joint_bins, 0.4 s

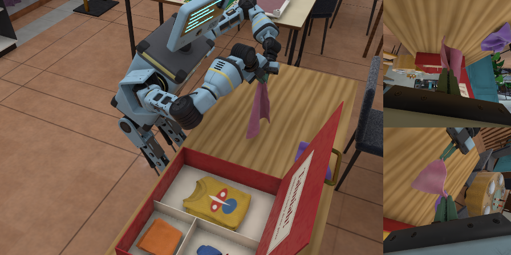R joints 139 33 -74 99 -75 77 -76, 511 -43 1188, 30 52 -80, 42 68 60, 3. L joints 156 53 -128 115 -31 35 114, 480 121 1039, 11 -78 -62, 99 2 15, 3. Torso joints 383. Base. Camera 793 -1297 2056, -32 67 -67, 90 44 0

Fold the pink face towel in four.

138 125 117 137 115 133 173 10 137 133 138 125 94 148 159 9 128 128 128 128
